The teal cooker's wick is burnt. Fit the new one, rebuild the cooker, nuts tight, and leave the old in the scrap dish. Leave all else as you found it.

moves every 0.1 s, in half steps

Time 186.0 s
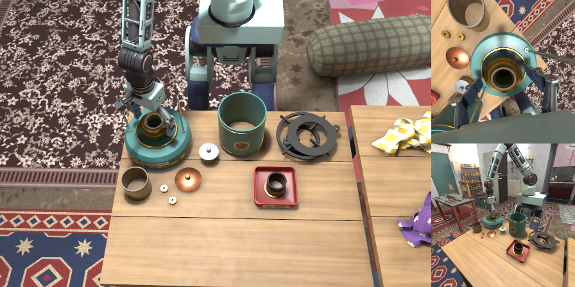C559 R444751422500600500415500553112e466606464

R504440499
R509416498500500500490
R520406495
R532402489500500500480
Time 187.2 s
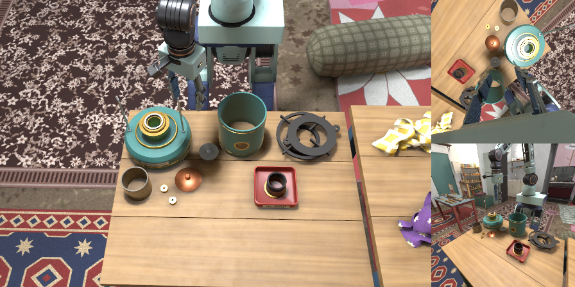C559 R476708411499600500415499553064e494590482

R554570481
R537590484500500500487
R521600491e467530436
R511604497498498500486
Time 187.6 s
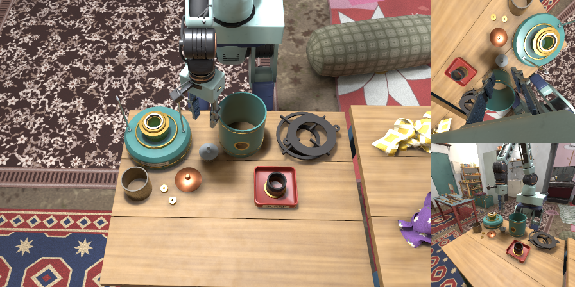C559 R485724407499600501415499553045e489595469

R502604499
R502604500498500500492
R500594498
R500580500
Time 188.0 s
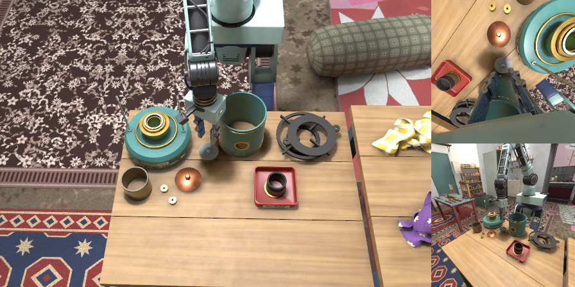C559 R486747407500600500415500552031e484605454

R500558500
R500536500
R498518500
hold
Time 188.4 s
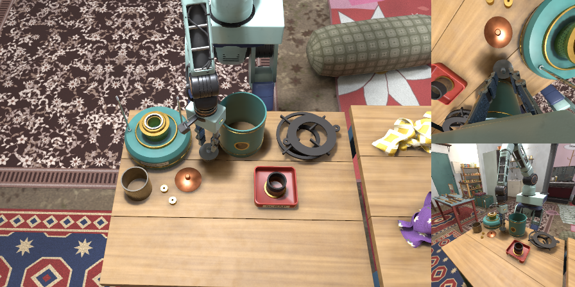C559 R486758407500600500415500552031e484610447

hold
R500500500
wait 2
R500516500
R502532500
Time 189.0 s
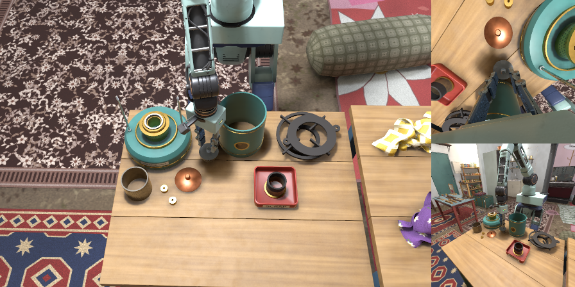C559 R486760407500600500415500552031e484611446

R502538500
R500530500
R500516500
hold
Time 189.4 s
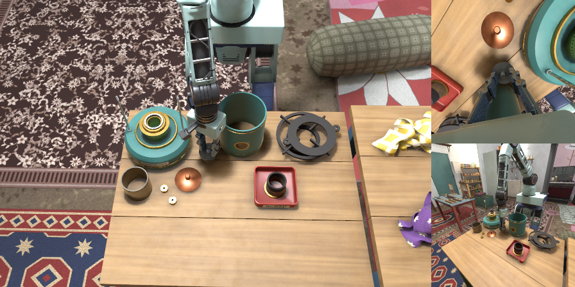C559 R486766407500600500415500552031e484615441

R500500500
R500500500500500500469
hold
hold
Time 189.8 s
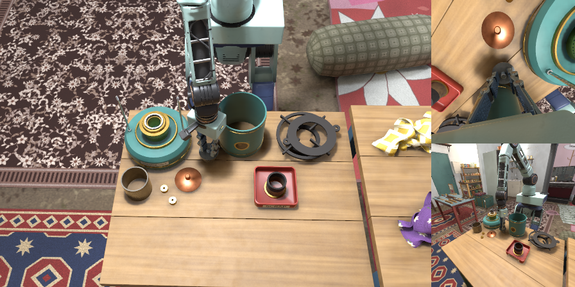C559 R486766407500600500415500552019e484615441

hold
hold
hold
R500496500
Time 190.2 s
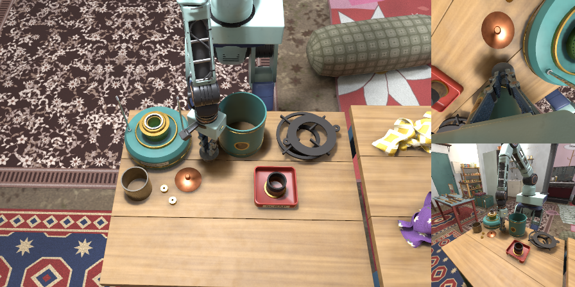C559 R486766407500600500415500552012e484615441

R500482500
R500464502
R500438500
R500414500
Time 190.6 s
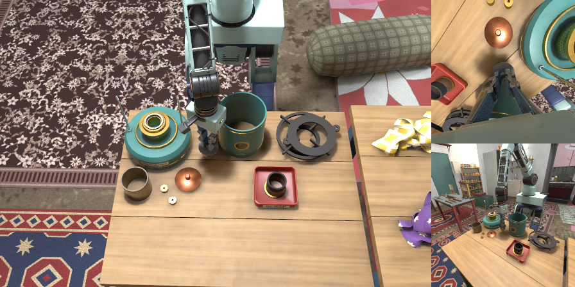C559 R486756407499600499415500552012e484610447

R500402502
R500396502
R500396500
R500394500e513460571
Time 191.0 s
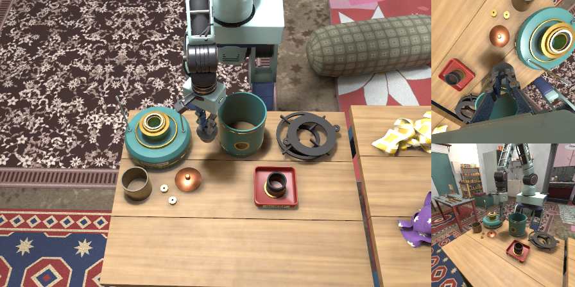C559 R486733407499600499415500552012e487598464

R502394500e518466568
R498394500
R489396503
R473400510
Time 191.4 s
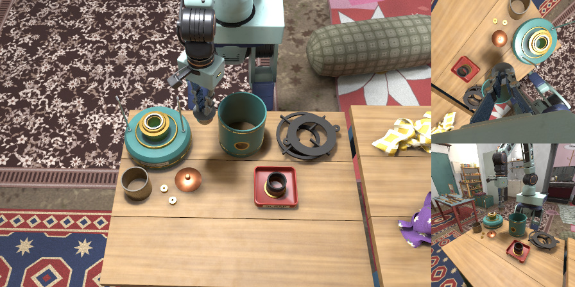C559 R484710408499600499415500552012e493591479

R450416518
R430432524
R415454528
R405474532
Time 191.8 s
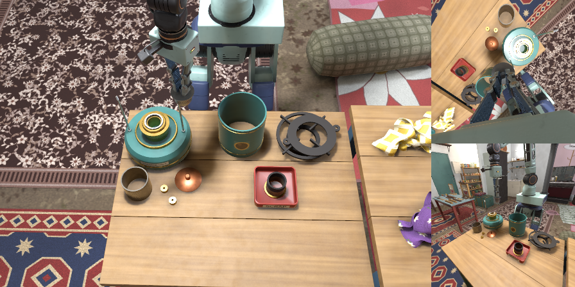C559 R468697414500600499415500552012e497588488

R401498533
R405522534502500500500
R416548531
R431568522
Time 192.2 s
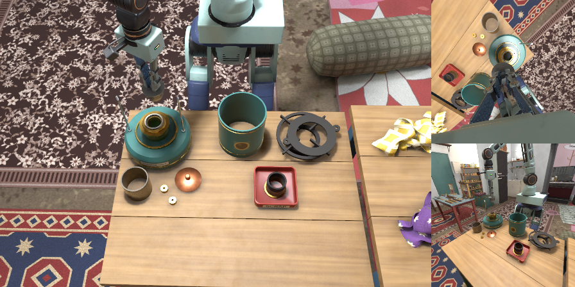C559 R449703421501600500415501552012e490589486

R457586514
R480598507
R494594500
R500582500
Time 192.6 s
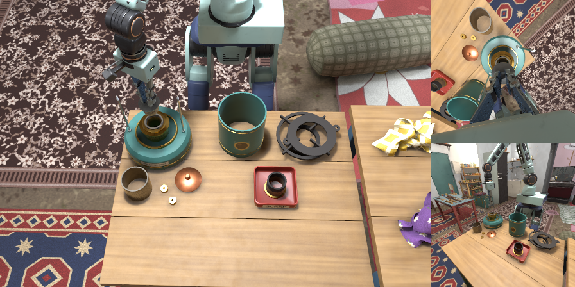C559 R444724422500600500415500552012e480594478

R502560500e468518478
R502536500
R500516500
hold
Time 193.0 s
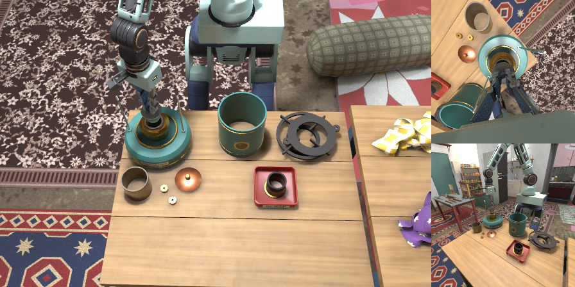C559 R444731422500600500415500552012e475597475

hold
R500500500
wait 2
R500500498
R500502498
R499506496
R499510496
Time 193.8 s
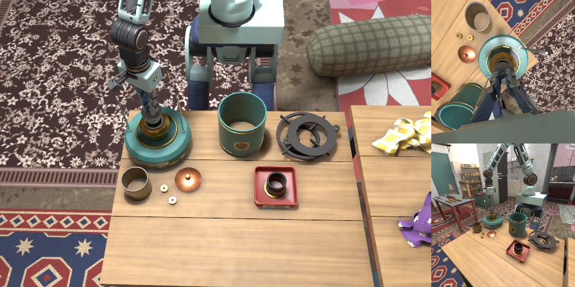C559 R445731422500600500415500552012e475597474

R499510498
R500510500
R500510500
R500512500
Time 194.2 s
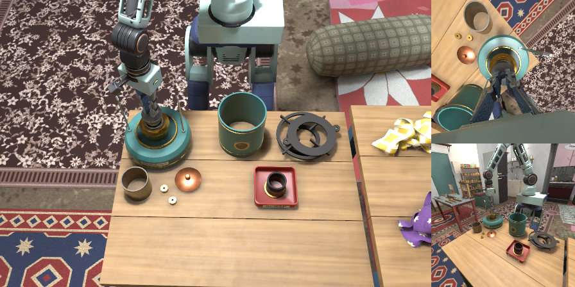C559 R444734422500600500415500552012e473598472

R500512500
R500510500
R500510500
R502510500
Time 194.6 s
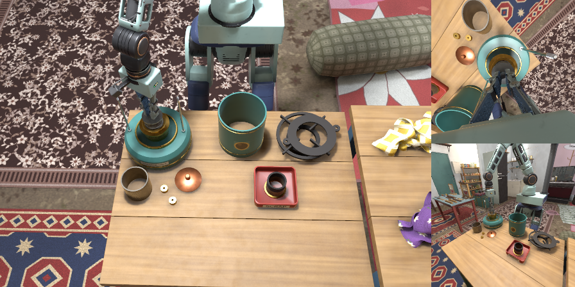C559 R444736422500600500415500552012e472599471

R502510500
R500510500
R500510500
R500506500
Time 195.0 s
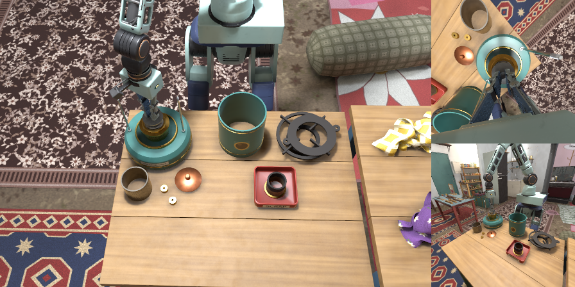C559 R444738422500600500415500552012e471600470

R500500500
hold
hold
hold
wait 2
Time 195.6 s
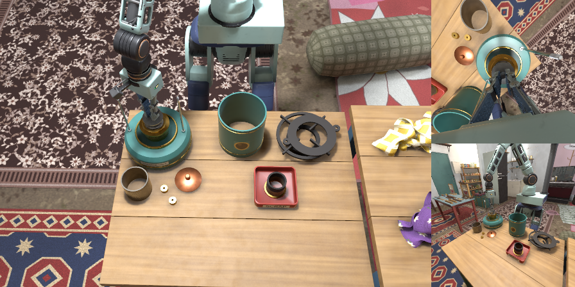C559 R444738422500600500415500552012e472600470

R500500498500500500518
hold
hold
hold
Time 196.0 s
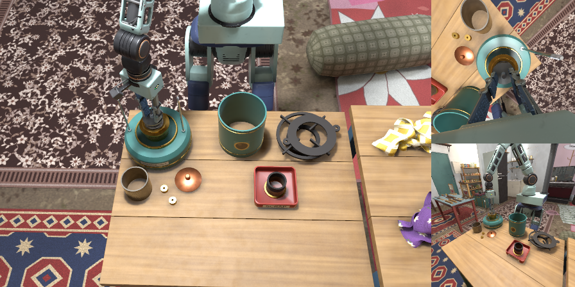C559 R444738422500600500415500552031e472600470

hold
hold
R500494502
R500478502
R500462498
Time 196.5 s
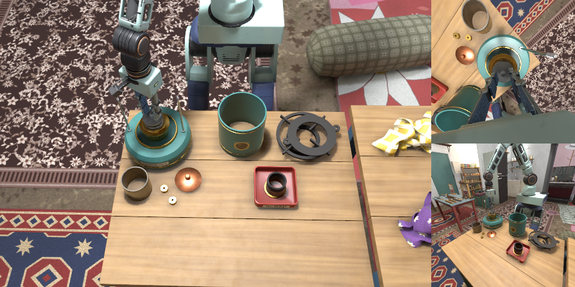C559 R444735422500600500415500552031e473599471

R500454494
R496460484500500500510
R487478462
R481504437500500498525
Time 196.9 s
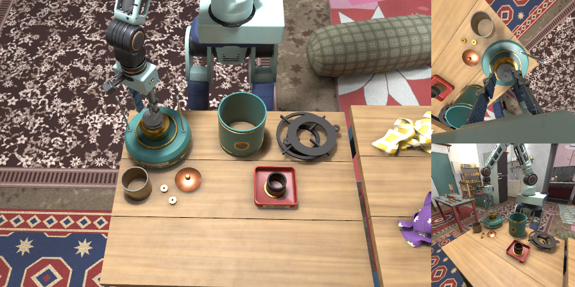C559 R443728418499600500415500552041e475598473

R473526417
R469538408500500500527
R471548408
R474556413498500501527
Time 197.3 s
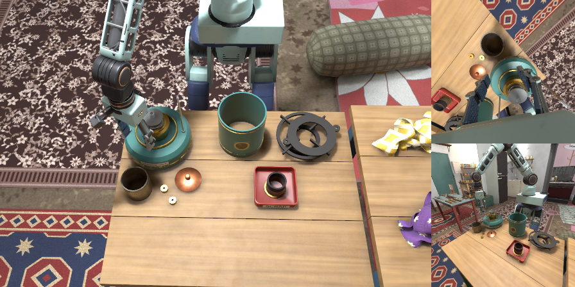C559 R436737396501600501415500552078e466609458

R473564417
R475568426498500501518
R483566444
R487558462498500501506
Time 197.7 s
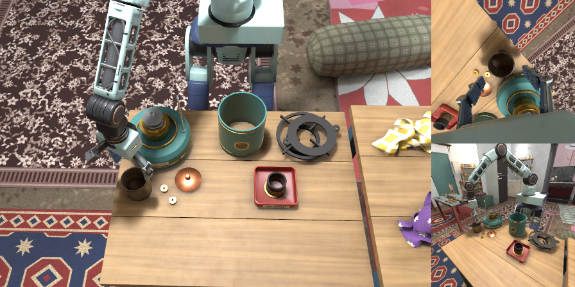C559 R431752382501600501415500552102e460625445

R493544480
R496528491
R499512498
R500504498
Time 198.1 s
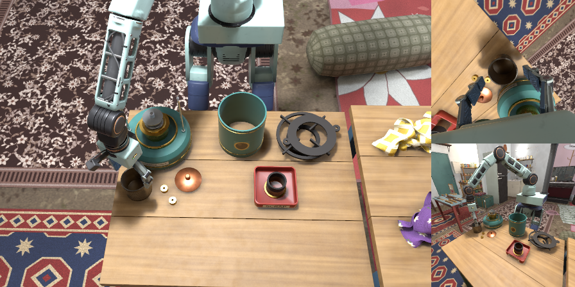C559 R431757380500600500415500552102e459631441

hold
R500500500
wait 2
R500510500
R502522499
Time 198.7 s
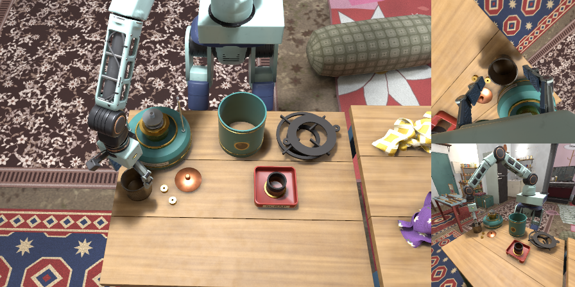C559 R431758380500600500415500552102e459631441

R500534498e490522491
R500538500e488526491
R500534500
R500522500
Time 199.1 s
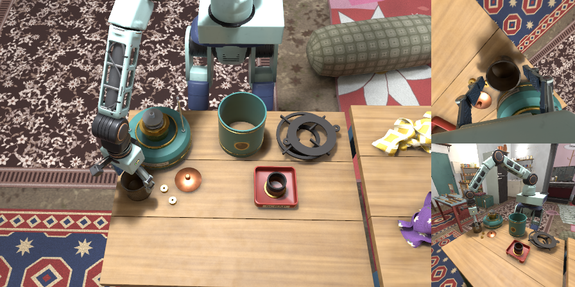C559 R431765380500600500415500552102e457636439

R500510500
hold
hold
R500500500500500500472
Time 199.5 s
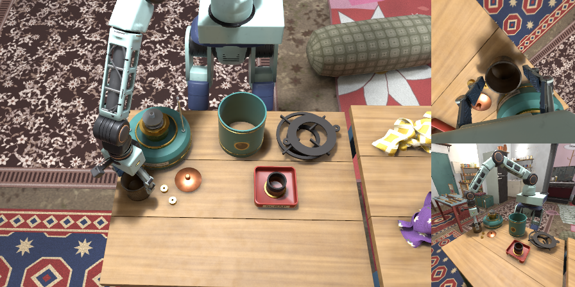C559 R431767380500600500415500552102e457637439

hold
hold
hold
hold
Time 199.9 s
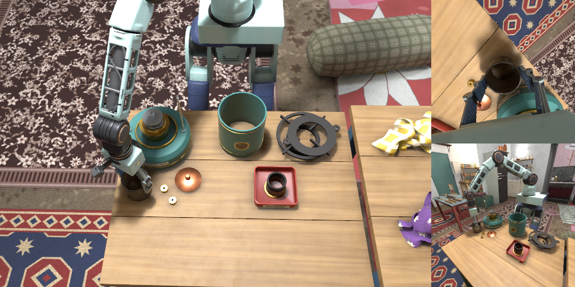C559 R431767380500600500415500552082e457637439

hold
R500498500500500500491
R500484500
R500464500
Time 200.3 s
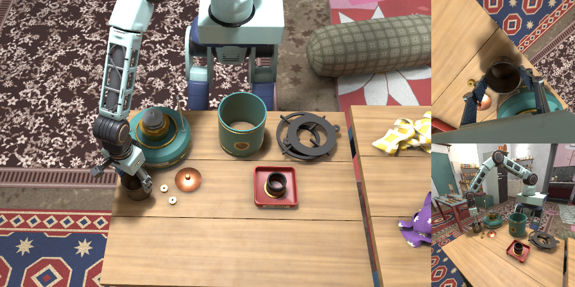C559 R431766380500600500415500552081e457636439

R500436500
R501416502
R504402509
R505400522
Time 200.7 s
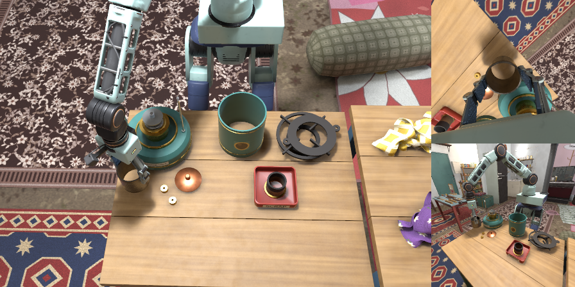C559 R431748380500600499415500552081e461625445

R510404535
R516412549
R520420561
R522426569
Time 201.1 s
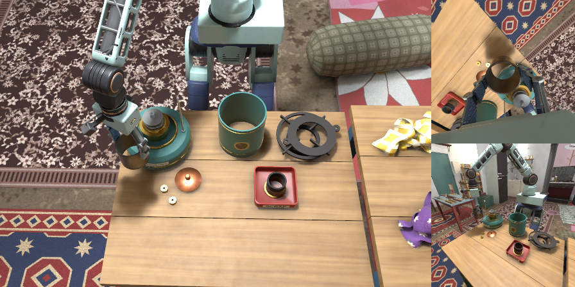C559 R434729391500600499415500552081e467610457

R524434578
R525446582
R528458587
R528470587
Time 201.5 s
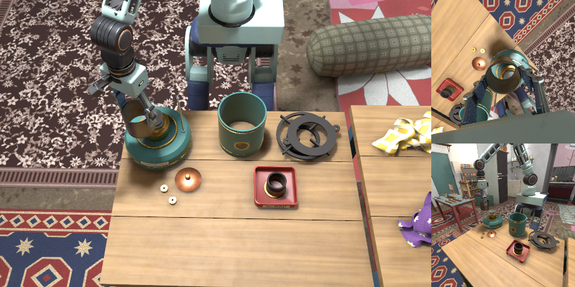C559 R440716409499600499415500552081e477597473

R524492576
R518514558
R510536533
R503548513e476510490
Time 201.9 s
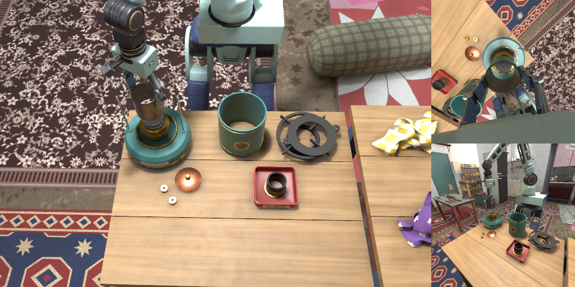C559 R445718422500600499415500552081e482593480

R501544502
R500532500
R500516500
R500506500
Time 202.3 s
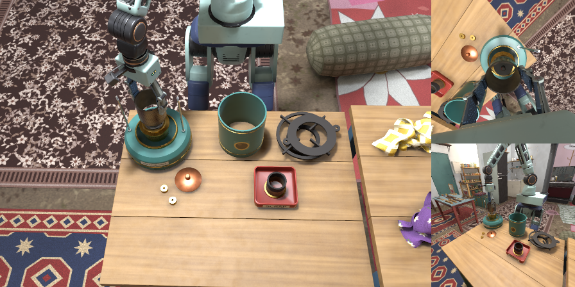C559 R445726422500600500415500552081e478595477

hold
hold
hold
R498500500
R497504497
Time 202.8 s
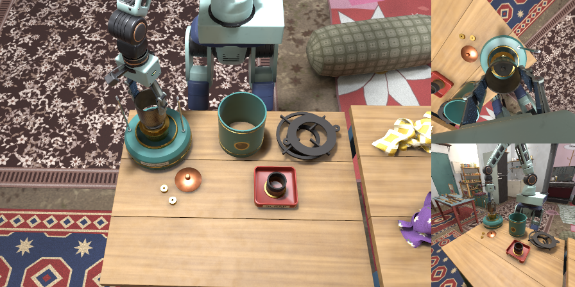C559 R444726422500600500415500552081e478595477

R497508497
R499510498
R500510500
R502510500
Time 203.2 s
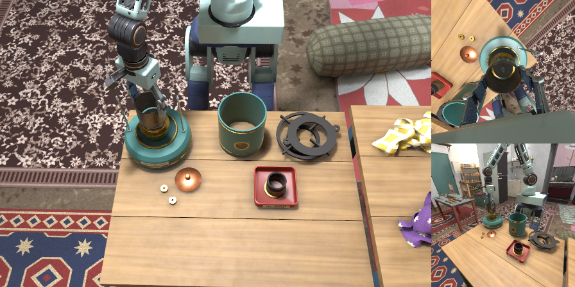C559 R444728422500600500415500552081e476596476

R500510500
R500510500
R500510500
R500510500
